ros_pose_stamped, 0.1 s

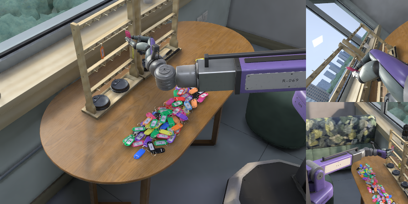R 697 -340 273, 81 -59 9, -59 -81 0, 0, tips 15 42 122, 17 54 120, 6 35 73, -8 29 64, -17 31 56. Camera 766 620 837, -12 -73 -67, -99 16 0
pose: {position: {x: 0.6972, y: -0.3396, z: 0.2730}, orientation: {x: 0.642, y: -0.210, z: 0.701, w: 0.227}}
gripper: {position: 0.0000}
thumb: {thumb_x: 0.0150, thumb_y: 0.0424, thumb_z: 0.1223}
index: {index_x: 0.0173, index_y: 0.0537, index_z: 0.1205}
middle: {middle_x: 0.0065, middle_y: 0.0345, middle_z: 0.0728}
ring: {ring_x: -0.0076, ring_y: 0.0290, ring_z: 0.0641}
little: {little_x: -0.0168, little_y: 0.0308, little_z: 0.0564}

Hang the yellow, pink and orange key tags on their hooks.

pose: {position: {x: 0.7373, y: -0.2963, z: 0.2724}, orientation: {x: 0.639, y: -0.210, z: 0.702, w: 0.234}}
thumb: {thumb_x: 0.0212, thumb_y: 0.0771, thumb_z: 0.1013}
index: {index_x: 0.0228, index_y: 0.0245, index_z: 0.1046}
middle: {middle_x: 0.0065, middle_y: 0.0341, middle_z: 0.0719}
ring: {ring_x: -0.0079, ring_y: 0.0293, ring_z: 0.0629}
little: {little_x: -0.0168, little_y: 0.0311, little_z: 0.0576}
